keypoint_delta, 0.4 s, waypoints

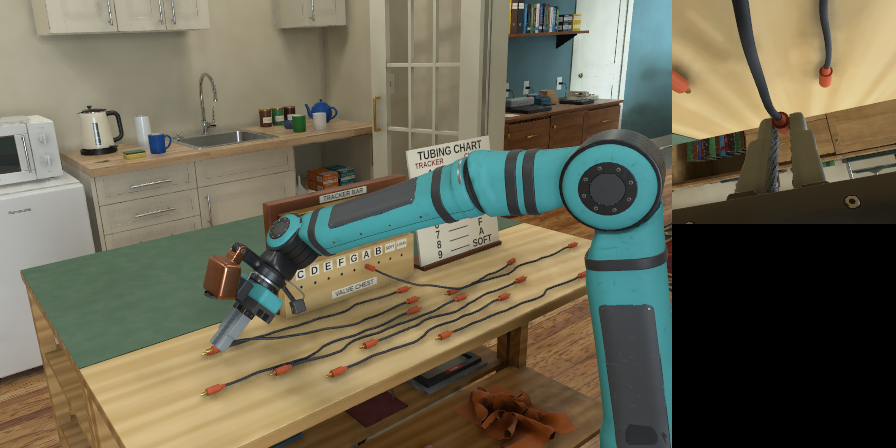R -226 504 932, -60 67 -43, 58 0 -81, 11. Base. Camera 568, -1 30 95, 100 4 0

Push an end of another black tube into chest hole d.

R483346484478493558450493570 B500500500
